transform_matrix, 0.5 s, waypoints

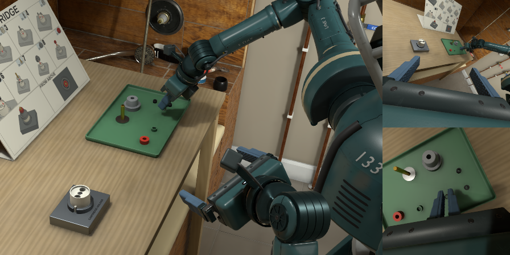R 373 -604 42, 39 -27 -88, -58 -82 0, 9. L 340 11 303, 36 -85 -39, -79 -50 35, 110. Base. Camera 495 687 870, -13 -81 -57, -99 9 9
right matrix: 0.719 -0.575 0.390 0.373 -0.505 -0.818 -0.275 -0.604 0.477 0.000 -0.879 0.042; gripper: 0.009
left matrix: 0.489 -0.795 0.360 0.340 -0.188 -0.499 -0.846 0.011 0.852 0.346 -0.393 0.303; gripper: 0.110
base: 0.000 0.000 0.000

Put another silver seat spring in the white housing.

right matrix: 0.783 -0.454 0.424 0.434 -0.397 -0.891 -0.219 -0.460 0.478 0.003 -0.879 0.083; gripper: 0.008
